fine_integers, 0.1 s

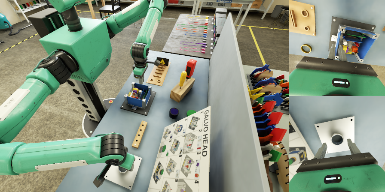R 516 -484 48, 0 1 -100, -100 0 0, 70. L 437 -28 113, 0 0 -100, 0 -100 0, 12. Base. Camera 669 -586 666, -24 61 -75, 94 33 -3
51594,-48433,4773,-22122,22219,50,7007,43651,-2796,11255,31381,-2,-26,1188,0,0,0

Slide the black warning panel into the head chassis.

51632,-48439,4738,-22126,22221,53,7007,43986,-616,11275,31386,0,-46,1188,0,10,0
